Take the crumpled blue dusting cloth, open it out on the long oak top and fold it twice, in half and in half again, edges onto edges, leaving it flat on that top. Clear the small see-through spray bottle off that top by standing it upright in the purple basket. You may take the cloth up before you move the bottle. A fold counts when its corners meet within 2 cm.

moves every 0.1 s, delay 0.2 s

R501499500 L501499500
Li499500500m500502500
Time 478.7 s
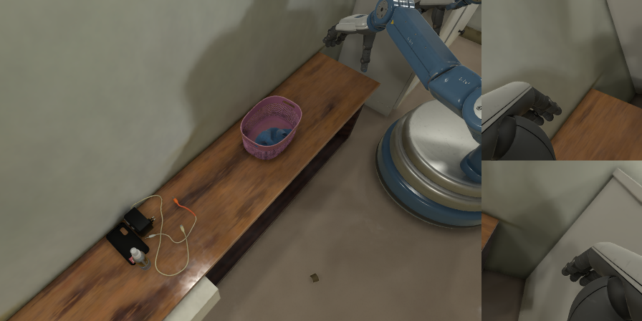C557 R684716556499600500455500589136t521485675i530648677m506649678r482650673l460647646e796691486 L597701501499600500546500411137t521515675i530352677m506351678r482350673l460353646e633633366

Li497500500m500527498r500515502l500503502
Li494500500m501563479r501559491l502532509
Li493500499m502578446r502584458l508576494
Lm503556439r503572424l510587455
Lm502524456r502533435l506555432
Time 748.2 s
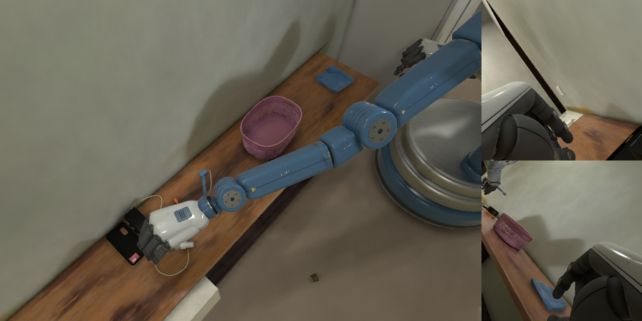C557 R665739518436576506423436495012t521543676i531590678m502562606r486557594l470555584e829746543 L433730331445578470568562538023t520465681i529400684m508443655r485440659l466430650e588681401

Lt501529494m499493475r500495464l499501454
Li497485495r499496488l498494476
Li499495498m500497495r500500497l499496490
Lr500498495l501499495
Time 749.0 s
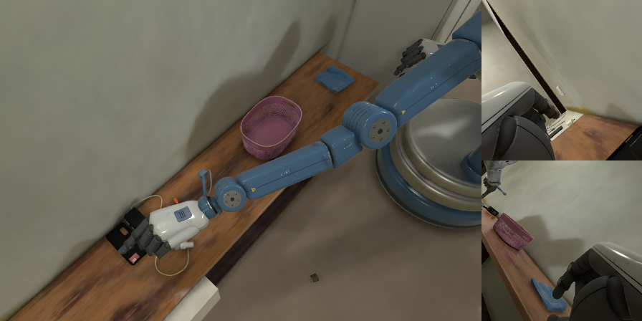C557 R665739518436576506423436495012t521543676i531590678m502562606r486557594l470555584e829746543 L433730331445578470568562538098t521516675i522356678m509438605r486443594l470444584e588681401

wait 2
L504498501502499500500t500491502i499502501
L506498502504497501500t500488501i499506500
L509499502507495503500t500486501i500509500
L512500502509492504500t500488500i500510500e513525502
L515500503512490505500t500489500i500510500
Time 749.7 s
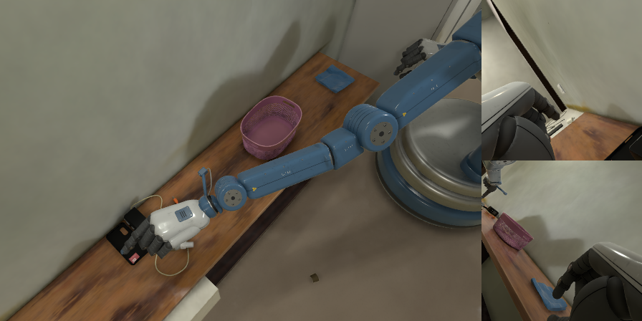C557 R665739518436576506423436495012t521543676i531590678m502562606r486557594l470555584e829746543 L435731332445579473565561546080t521502677i521364678m509438605r486443594l470444584e590685401

L517499503513488506500t500489500i500510500
L518500503515487506500t500489500i500511500
L517501503515487506500t500489500i500510500
L517501504515487506500t500489500i500511500
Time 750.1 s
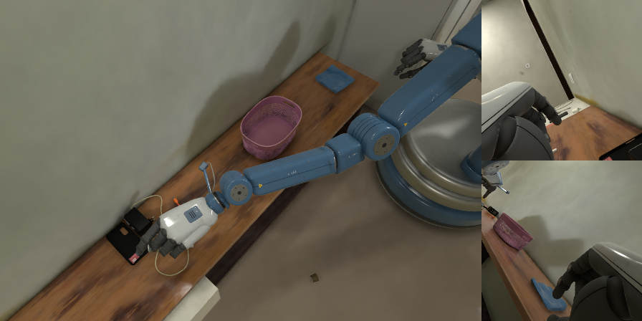C557 R665739518436576506423436495012t521543676i531590678m502562606r486557594l470555584e828746543 L441731333443579478553556564062t521490677i521376678m509438605r486443594l470444584e596698403

L517501504514487506500t500490500i500511500
L517501504514487506500t500490500i500511500
L517502504514487505500t500491500i500511500
L517503504515487505500t500493500i500505500
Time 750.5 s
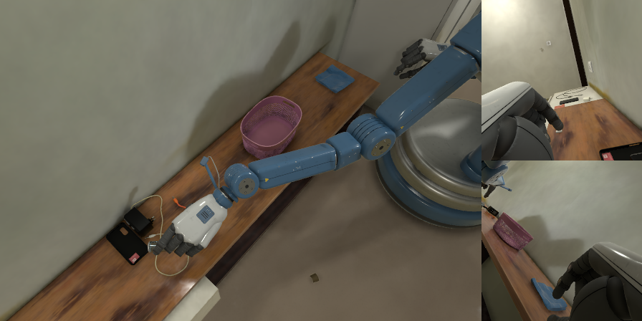C557 R665739518436576506423436495012t521543676i531590678m502562606r486557594l470555584e828746543 L447732335439578484535545582043t521477677i521390678m509438605r486443594l470444584e599707411

L518505504515487505500t500498500i500504500
L519507504515487506500t500502500
L519509505515487506500t500498499i500506499m500500498r500500498l500500499
L519509505515487505500t500499500i500501500m500500501r499500500l500500501
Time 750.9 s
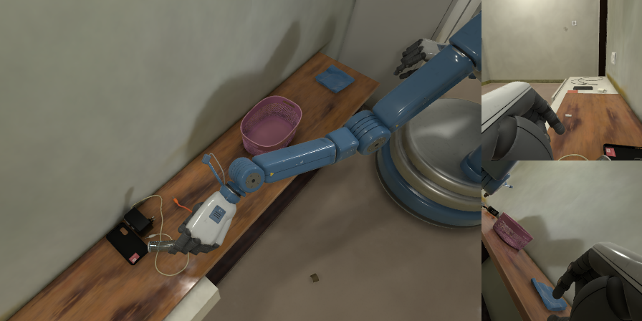C557 R665739518436576506423436495012t521543676i531590678m502562606r486557594l470555584e828746543 L454734337436576489517528594034t521472677i521396678m509438605r486443594l470444584e599713420

L520509505514488505500t500497500i500502500m499500500l500501500
L520509505514488505500t500499500i500499500m500500501r500500501l500500501
L520511505515488505500e500507519
L517509504514488505500i500499500e499504517
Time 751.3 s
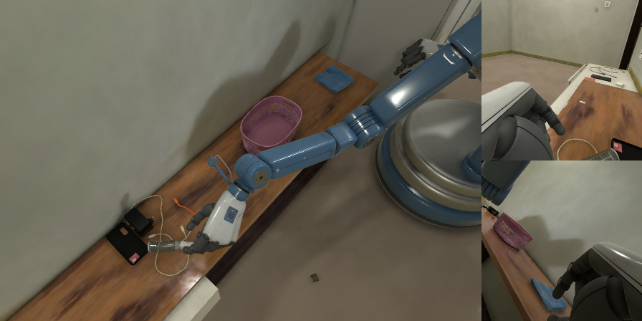C557 R665739518436576506423436495012t521543676i531590678m502562606r486557594l470555584e828746543 L462739339431572492498509600031t521470676i522398678m508438605r486443594l470445585e600718430

L515508504511490504500
L511505503508493503500
L507502502505495501500
L504500501503497500500
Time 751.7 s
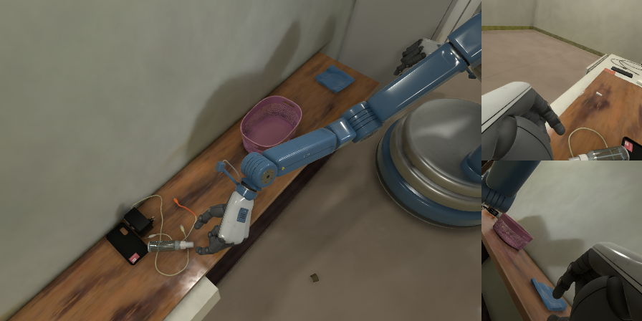C557 R665739518436576506423436495012t521543676i531590678m502562606r486557594l470555584e828746543 L468742341427568494484492598031t521470676i522397678m509438605r486443594l470444585e600720436

hold
hold
hold
hold
L500499500
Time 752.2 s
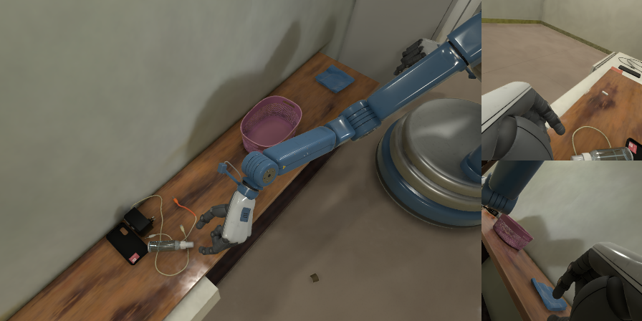C557 R665739518436576506423436495012t521543676i531590678m502562606r486557594l470555584e828746543 L469742341427569494482490598031t521470676i522397678m509438605r486443594l470444585e599719437

L499499500
hold
hold
L500498499
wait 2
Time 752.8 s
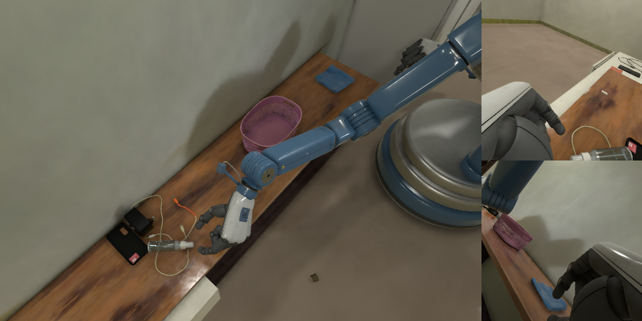C557 R665739518436576506423436495012t521543676i531590678m502562606r486557594l470555584e828746543 L468743341428569494482490598031t521470676i522397678m509438605r486443594l470444585e599719437

hold
L501498500
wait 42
L499500500499501500500i499501500
L496503500499502500500t500496500i499504500
L491508499497504500500i500505500
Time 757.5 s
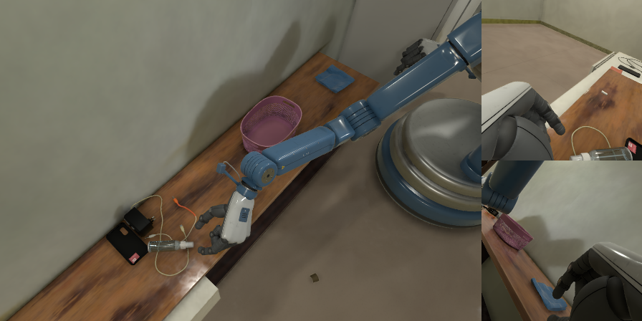C557 R665739518436576506423436495012t521543676i531590678m502562606r486557594l470555584e828746543 L468743341427569494482490598031t521470676i522397678m509438605r486443594l470444585e599719437

L487510499496505501500i500505500
L484513499495506501500t500502501i500501500
L483514500495506501500t500498500i500504499m500500499r500500499l500500499
L485514499496504500500t500500501i500502500m500500501r500499500l501500500
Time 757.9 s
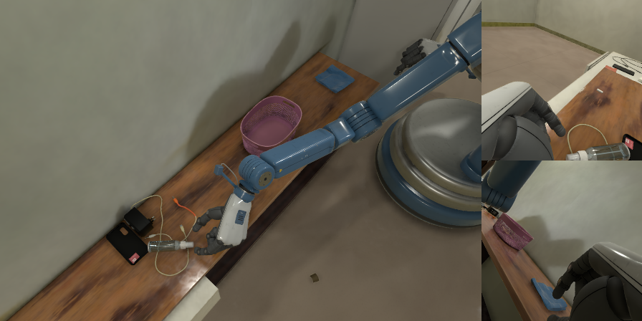C557 R665739518436576506423436495012t521543676i531590678m502562606r486557594l470555584e828746543 L464746341427568495488494599026t521466676i521401678m509438605r486443594l470444585e599718433

L488512500497503500500t500499500i500501500
L490509499t500496499i500503499m500500499r500500499l501500499
L492509499t500498500i500501500m500499500r499500500l500501500
L493507499l500501500
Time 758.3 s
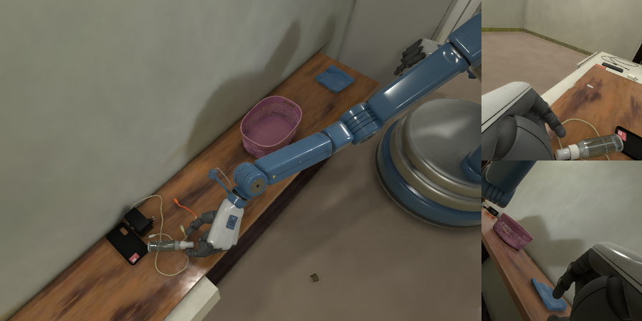C557 R664739518436576506423436495012t521543676i531590678m502562606r486557594l470555584e828746543 L457752341427568496494500600025t521466677i522402678m509439606r486443594l470444585e597715429

L494505500m500500501r500500501l500500501
L496503500
L498502500
L500500499
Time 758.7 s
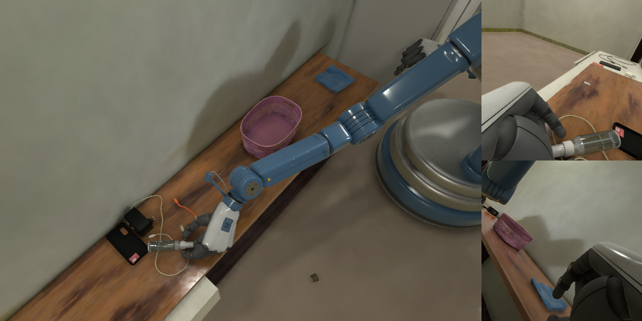C557 R665739518436576506423436495012t521543676i531590678m502562606r486557594l470555584e828746543 L454756340427568495494500600023t521464677i522403678m509438605r486443594l470445585e595712428

hold
hold
hold
hold
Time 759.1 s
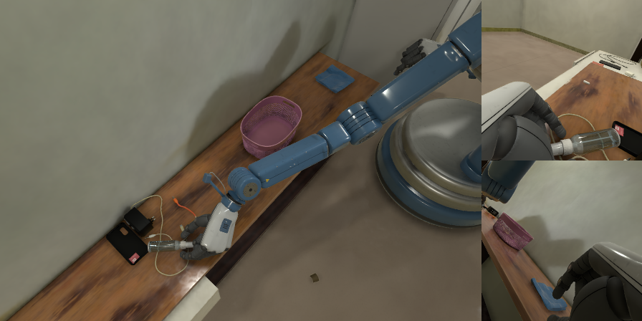C557 R665739518436576506423436495012t521543676i531590678m502562606r486557594l470555584e828746543 L454757340427568495494500600023t521465677i522403678m509438605r486443594l470445585e595711428

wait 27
Lt500498500
Lt500495500i500504500
Lt500494500i500505500
Lt500494500
Lt500495500i500505500
Lt500495500i500505500
Lt500495500i500505500
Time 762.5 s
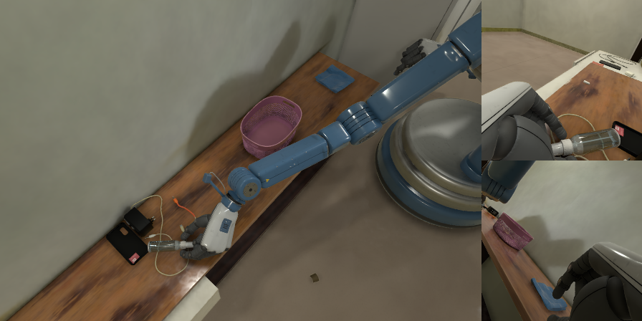C557 R665739518436576506423436495012t521543676i531590678m502562606r486557594l470555584e828746543 L454757340427568495494500600013t522457677i522408678m509438605r486443594l470445585e595711428

Lt500495500i500505500
Lt500499500i500501500
Lt500493498i501508498m500500499r500500498l500500498
Lt501486496i502514496m500500495r500500496l501500496
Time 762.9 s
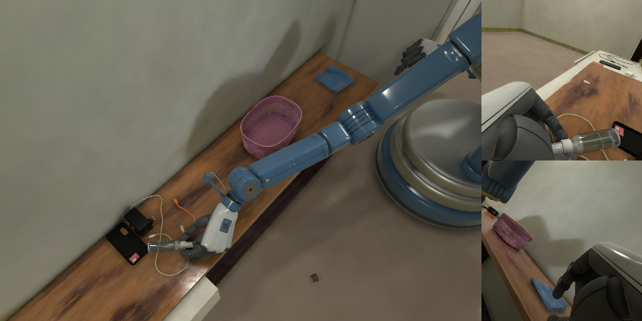C557 R665739518436576506423436495012t521543676i531590678m502562606r486557594l470555584e828746543 L454756340427568495494500600008t522454677i522412679m509438605r486443594l470445585e595712428

Lt501482495i502517495r500500496
Lm500500495r500500496l501499496
Lm500500495r500500496l501499496
Lr500500496
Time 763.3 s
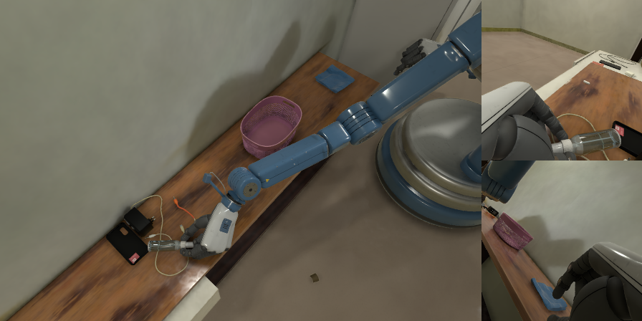C557 R665739518436576506423436495012t521543676i531590678m502562606r486557594l470555584e828746543 L454757340427568495494500600006t521453677i522414678m509438601r486443590l470445581e595711428

Lm500500496r500499496l501499497
Lm500500496r500499496l500499497
hold
Lm500500496r499499496l500499497
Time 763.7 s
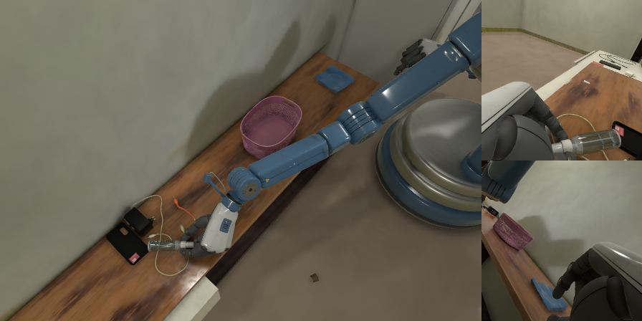C557 R665739518436576506423436495012t521543676i531590678m502562606r486557594l470555584e828746543 L454757340427568495494500600006t521453677i522414678m509438596r486443585l470443577e595711428

Lm500500496l500499497
hold
Lm500499497r500498498l500499498
hold
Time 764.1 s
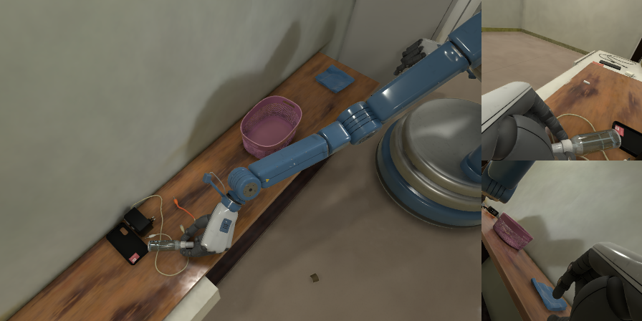C557 R665739518436576506423436495012t521543676i531590678m502562606r486557594l470555584e828746543 L454757340427568495494500600006t521453677i522414678m510438591r486442581l469442573e595711428

hold
Lm499499500r499498499
L501496500
L500494500
L500490500
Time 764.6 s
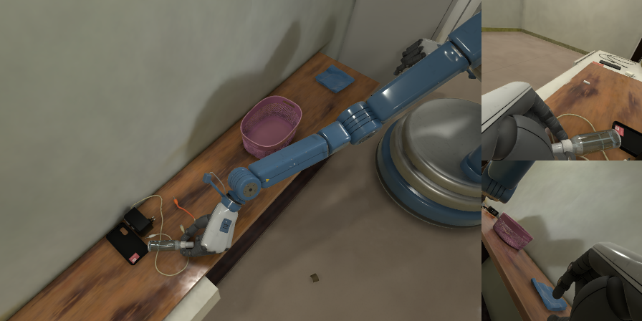C557 R665739518436576506423436495012t521543676i531590678m502562606r486557594l470555584e828746543 L454756340427568495494500600007t521453677i522414678m509436589r485439579l469441572e595712428

L500488500
L499484500
L498482500
L498482500
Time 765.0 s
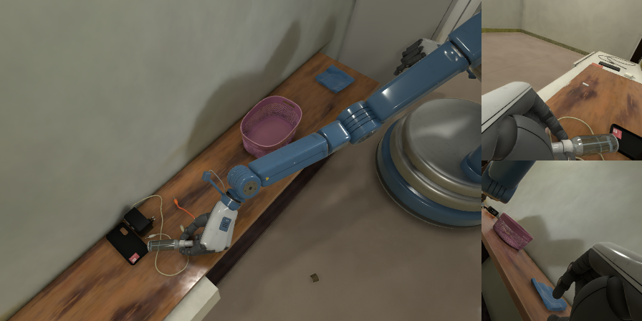C557 R665739518436576506423436495012t521543676i531590678m502562606r486557594l470555584e828746543 L453753340427568495494500600007t520453677i522414678m509436589r485439579l469441572e594711428

L500486500
L500489500
L500492499
L500495500
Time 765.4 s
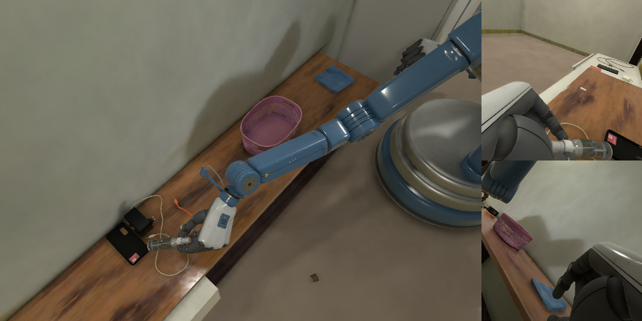C557 R665739518436576506423436495012t521543676i531590678m502562606r486557594l470555584e828746543 L453747340427568495494500600007t520453677i522414678m509436589r485439579l469441572e594710428

hold
hold
hold
hold
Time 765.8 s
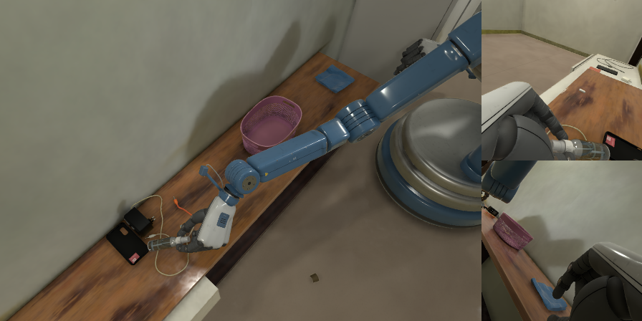C557 R665739518436576506423436495012t521543676i531590678m502562606r486557594l470555584e828746543 L452746340427568495494500600007t520453677i522414678m509436589r485439579l469441572e593710428

hold
hold
hold
hold
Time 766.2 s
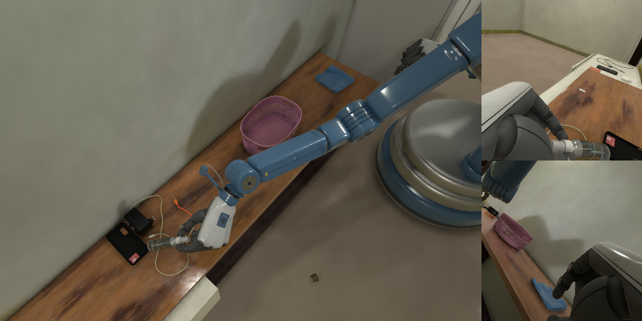C557 R665739518436576506423436495012t521543676i531590678m502562606r486557594l470555584e828746543 L452747340427568495494500600007t520453677i522414678m509436589r485439579l469441572e593710428

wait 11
Lt504483495
hold
hold
hold
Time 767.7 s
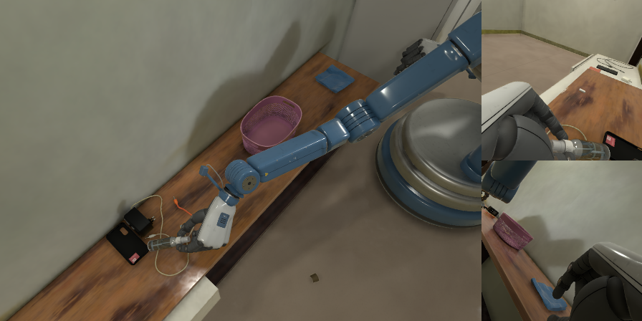C557 R665739518436576506423436495012t521543676i531590678m502562606r486557594l470555584e828746543 L452747340427568495494500600007t520452677i522414678m509436589r485439579l469441572e593710428

hold
hold
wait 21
L500496499
L498494499
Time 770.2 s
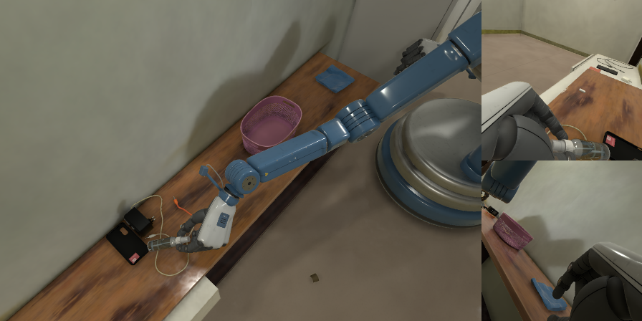C557 R665739518436576506423436495012t521543676i531590678m502562606r486557594l470555584e828746543 L452747340427568495494500600007t521452677i522414678m509436589r485439579l469441572e593710428

L495490499
L492488500
L489485499
L487484499
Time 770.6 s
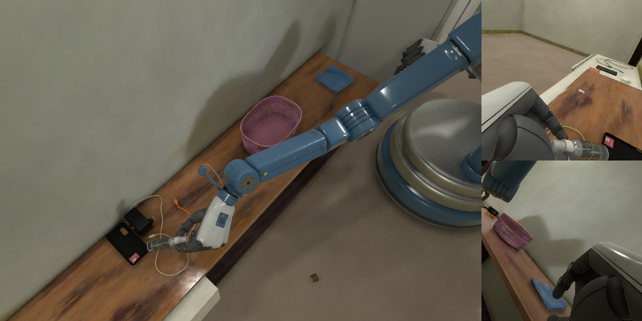C557 R664739518436576506423436495012t521543676i531590678m502562606r486557594l470555584e828746543 L451745340427568495494500600007t521452677i522414678m509436589r485439579l469441572e592707428

L486483499
L486484499
L486485498
L487486499
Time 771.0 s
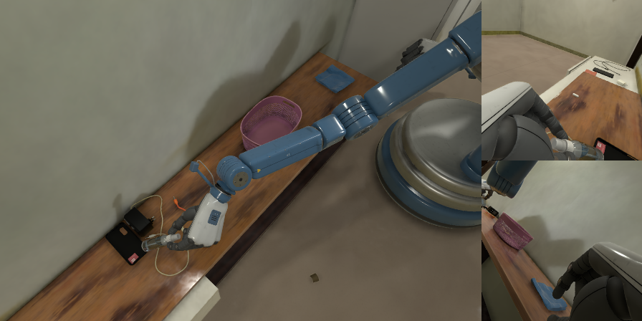C557 R664739518436576506423436495012t521543676i531590678m502562606r486557594l470555584e828746543 L445739340427568495494500600007t521452677i522414678m509436589r485439579l469441572e587699425

L488486499
L491487499
L494486499
L498485500
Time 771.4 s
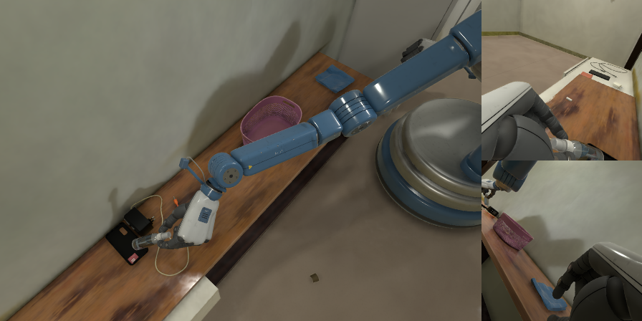C557 R664739518436576506423436495012t521543676i531590678m502562606r486557594l470555584e828746543 L439734339427568495494500600007t521452677i522414678m509436589r485439579l469441572e583691422

L500483500
L502481500
L504478500
L507477501
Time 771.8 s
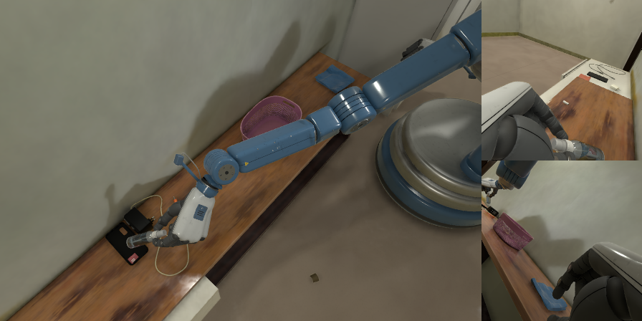C557 R665739518436576506423436495012t521543676i531590678m502562606r486557594l470555584e828746543 L438728339427568495494500600007t521452677i522414678m509436589r485439579l469441572e582689422

L508477501
L508480500
L506484500
Rr499500500 L504488500
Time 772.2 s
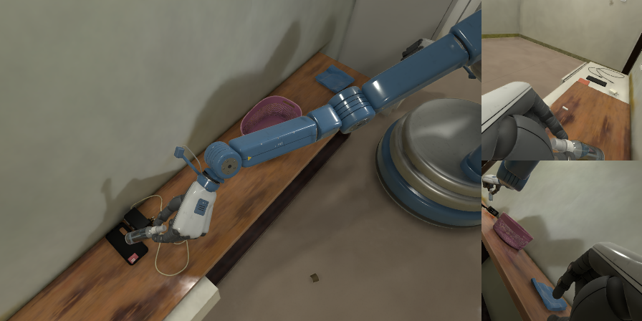C557 R665739518436576506423436495012t521543676i531590678m502562606r486557594l470555584e828746543 L441720340427568495493500600007t521452677i522414678m509436589r485439579l469441572e582692425

hold
hold
hold
L501497499500500501500
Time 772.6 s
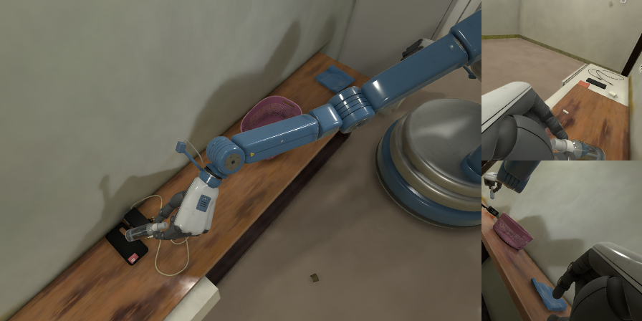C557 R665739518436576506423436495012t521543676i531590678m502562606r485557594l470555584e828746543 L441718340427568495494500600007t521452677i522414678m509436589r485439579l469441572e583693425

Rr501500500
hold
hold
hold
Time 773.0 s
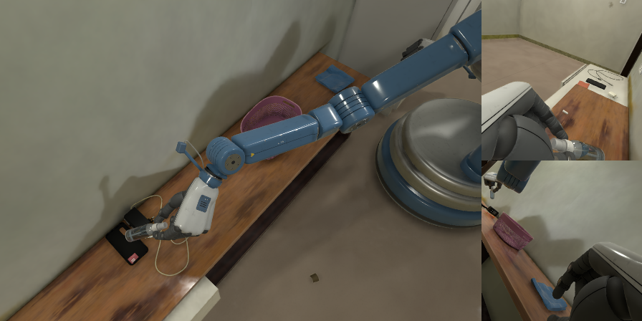C557 R665739518436576506423436495012t521543676i531590678m502562606r485557594l470555584e828746543 L441718339427568495494500600007t521452677i522414678m509436589r485439579l469441572e583693425

hold
hold
hold
hold
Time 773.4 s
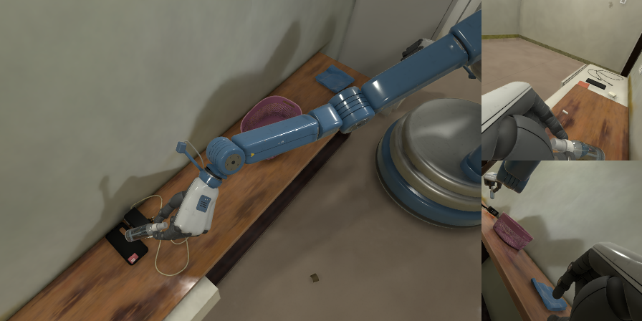C557 R665739518436576506423436495012t521543676i531590678m502562606r486557594l470555584e828746543 L441718339427568495494500600007t521452677i522414678m509436589r485439579l469441572e583693425

hold
hold
hold
hold
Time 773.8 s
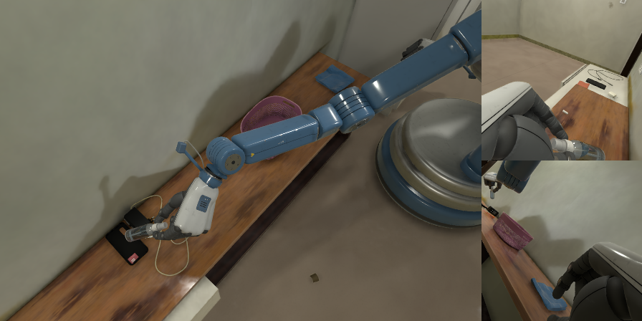C557 R665739518436576506423436495012t521543676i531590678m502562606r486557594l470555584e828746543 L441718339427568495494500600007t521452677i522414678m509436589r485439579l469441572e583693425

hold
hold
hold
Lt502484495i503516495
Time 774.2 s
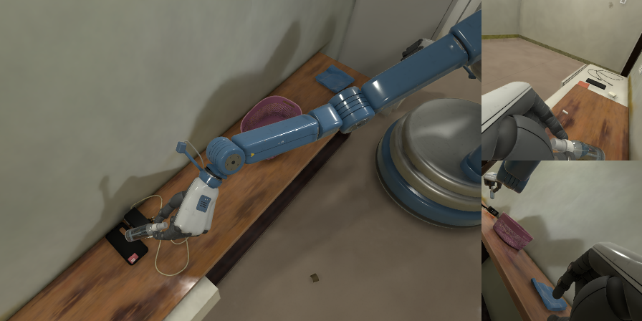C557 R665739518436576506423436495012t521543676i531590678m502562606r486557594l470555584e828746543 L441718339427568495494500600007t521452677i522414678m509436589r485439579l469441572e583693425

hold
hold
hold
hold
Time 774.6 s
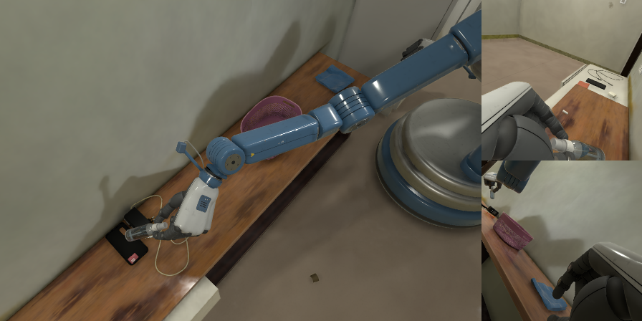C557 R665739518436576506423436495012t521543676i531590678m502562606r486557594l470555584e828746543 L441718339427568495494500600007t520452677i523414678m509436589r485439579l469441572e583693425

hold
hold
hold
hold
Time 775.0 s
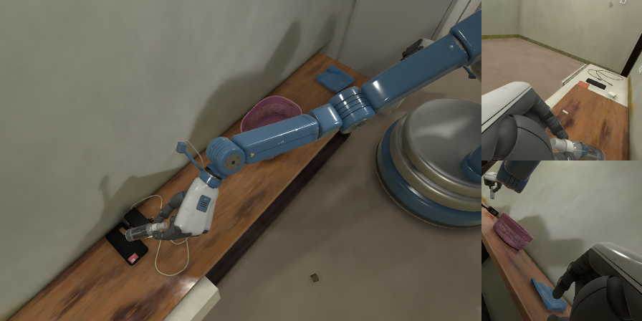C557 R665739518436576506423436495012t521543676i531590678m502562606r486557594l470555584e828746543 L441718339427568495494500600007t520452677i523414678m509436589r485439579l469441572e583693425

hold
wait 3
Lt504484496
hold
hold
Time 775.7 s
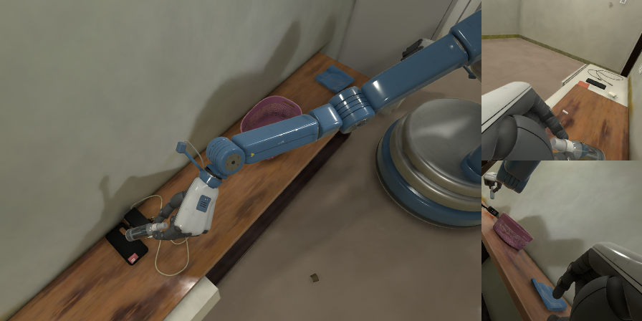C557 R665739518436576506423436495012t521543676i531590678m502562606r486557594l470555584e828746543 L441718339427568495494500600007t520452677i523414678m509436589r485439579l469441572e583693425

hold
hold
hold
hold
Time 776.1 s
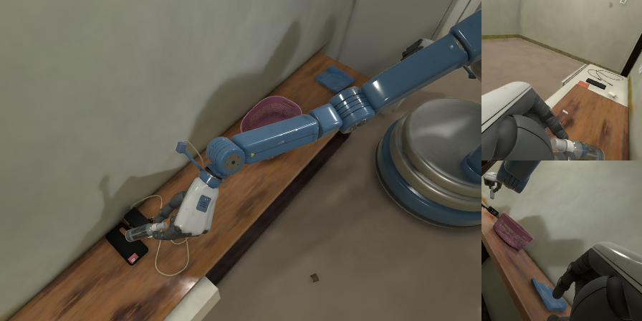C557 R665739518436576506423436495012t521543676i531590678m502562606r486557594l470555584e828746543 L441718339427568495494500600007t521452677i523414678m509436589r485439579l469441572e583693425

hold
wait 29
Lt505484495
hold
hold
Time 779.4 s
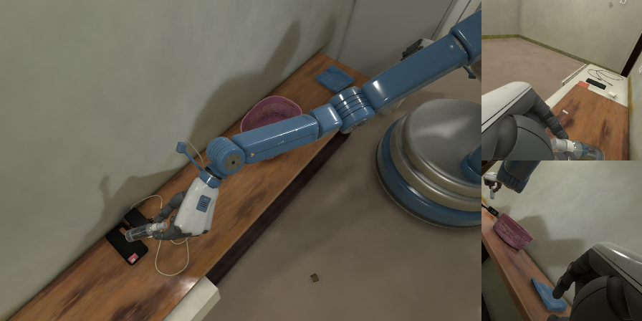C557 R665739518436576506423436495012t521543676i531590678m502562606r486557594l470555584e828746543 L441718339427568495494500600007t521452677i523414678m509436589r485439579l469441572e583693425

hold
Lt502484495
hold
hold
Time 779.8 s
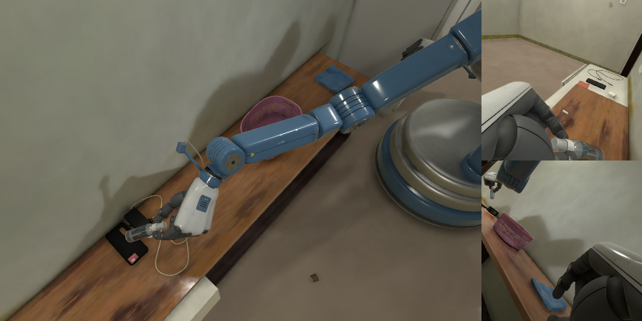C557 R665739518436576506423436495012t521543676i531590678m502562606r486557594l470555584e828746543 L441718339427568495494500600007t523452677i523414678m509436589r485439579l469441572e583693425

hold
hold
hold
hold
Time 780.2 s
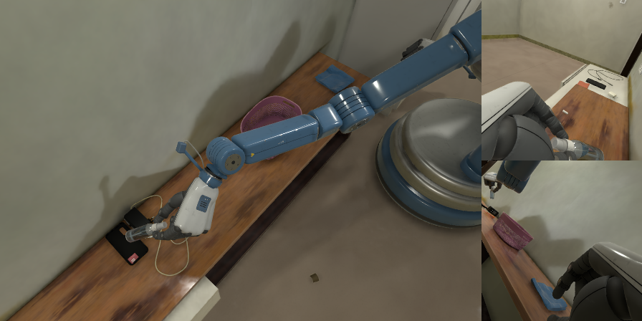C557 R665739518436576506423436495012t521543676i531590678m502562606r486557594l470555584e828746543 L441718339427568495494500600007t522452677i523414678m509436589r485439579l469441572e583693425

hold
hold
hold
Lt501484496i502517495
hold
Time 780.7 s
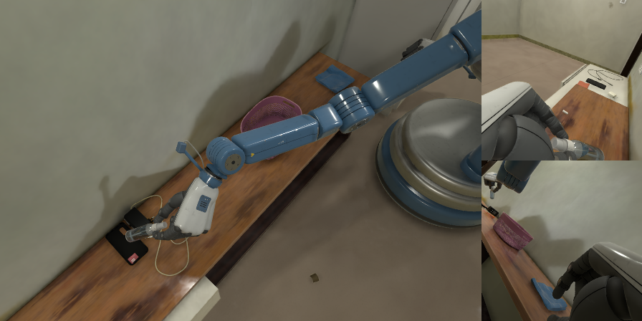C557 R665739518436576506423436495012t521543676i531590678m502562606r486557594l470555584e828746543 L441718339427568495494500600007t522452677i523414678m509436589r485439579l469441572e583693425

hold
hold
hold
L502498501
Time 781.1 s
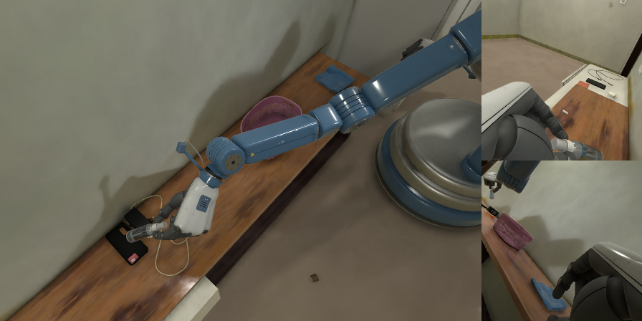C557 R665739518436576506423436495012t521543676i531590678m502562606r486557594l470555584e828746543 L441718339427568495494500600007t521453677i522414678m509436589r485439579l469441572e583693425

L504497503499502500500
L507495506498504499500
L512492511496507498500
L516489516494510497500
